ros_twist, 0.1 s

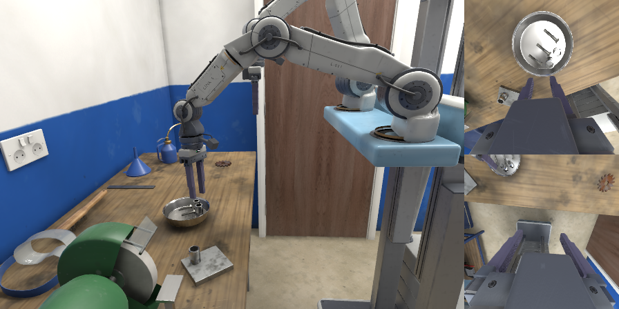R 628 -89 1220, 0 0 -100, 0 -100 0, 80. L 802 120 1010, -4 10 -99, -42 -90 -7, 34. Camera 602 857 1379, 11 -94 -32, -99 -10 -5

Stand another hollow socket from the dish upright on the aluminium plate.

right_twist: {linear: {x: 0.000, y: 0.000, z: 0.000}, angular: {x: 0.00, y: 0.00, z: 0.00}}
right_gripper: {position: 0.080}
left_twist: {linear: {x: 0.015, y: -0.060, z: -0.042}, angular: {x: -0.19, y: -0.10, z: 0.26}}
left_gripper: {position: 0.034}
